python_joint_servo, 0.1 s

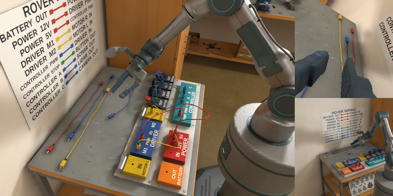R joints 16 42 100 79 56 16, 683 22 131, 44 72 -53, 88 -23 41, 26. Torso joints 53. Base. Camera 391 710 726, 16 -75 -65, -97 -25 5
arm.servo_j([0.282, 0.729, 1.745, 1.386, 0.979, 0.287])
arm.gripper.move(0.026)
torso.move(0.053)
base.move(0.000, 0.000, 0.000)

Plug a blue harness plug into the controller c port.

arm.servo_j([0.270, 0.840, 1.745, 1.543, 1.016, 0.392])
